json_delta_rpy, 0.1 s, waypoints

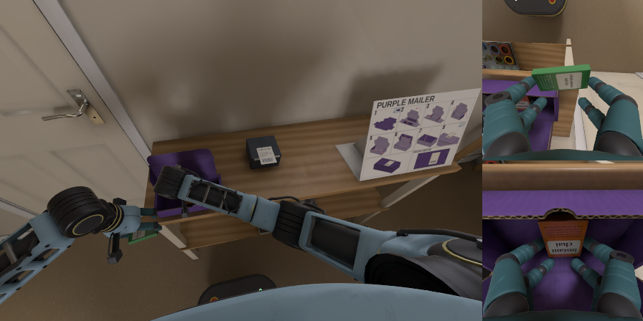R 472 104 840, 42 -1 -91, 1 100 0, 50, tips 18 -31 131, 19 35 131, -19 21 130, -19 -21 130. L 348 232 894, 20 -5 -98, -1 100 -6, 73, tips 19 44 131, 19 -46 131, -19 -33 131, -19 33 131. Base. Head -12 53. Camera 126 -13 1424, 59 -12 -80, -20 -98 0

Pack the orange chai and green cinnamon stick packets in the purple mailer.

{"right": {"position": {"x": -1.0, "y": 0.0, "z": 0.6}, "rotation": {"roll": 0.1, "pitch": 0.0, "yaw": 0.4}, "grip": 0.32, "thumb": {"thumb_x": 0.0, "thumb_y": 0.6, "thumb_z": 0.0}, "index": {"index_x": 0.0, "index_y": -1.5, "index_z": 0.0}, "middle": {"middle_x": 0.0, "middle_y": 0.8, "middle_z": 0.0}, "ring": {"ring_x": 0.0, "ring_y": -0.8, "ring_z": 0.0}}, "left": {"position": {"x": 0.0, "y": 0.3, "z": -0.1}, "rotation": {"roll": 0.1, "pitch": 0.0, "yaw": 0.0}, "grip": 0.53, "thumb": {"thumb_x": 0.0, "thumb_y": -5.5, "thumb_z": 0.0}, "index": {"index_x": 0.0, "index_y": 9.0, "index_z": 0.0}, "middle": {"middle_x": 0.0, "middle_y": -2.5, "middle_z": -0.5}, "ring": {"ring_x": 0.0, "ring_y": 2.2, "ring_z": -0.5}}, "base": {"forward": 0.1, "left": 0.3, "turn_left": 0.0}}
